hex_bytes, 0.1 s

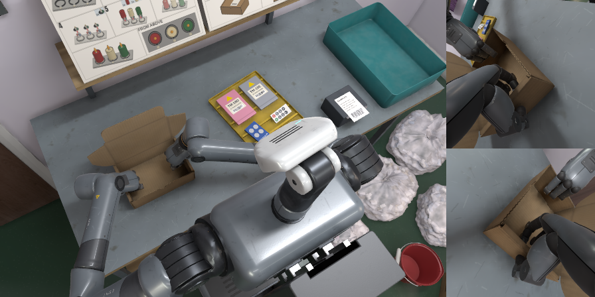R -111 1153 524, 11 94 32, -85 26 -46, 3, tips 17 29 107, 25 54 104, 6 44 57, -14 43 56. L -295 1155 411, -24 95 17, -88 -15 -44, 5, tips 17 -29 108, 25 -54 106, 6 -48 67, -14 -43 56. Base. Camera 1189, 2 90 44, 100 -3 0

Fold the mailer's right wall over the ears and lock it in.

7EB7E67BE7AD7EE7FFF377F97F07FD8008008008007FD7F48008008007E18127E08187FB7DBEF78008008008008008008008007EA800800800800800800
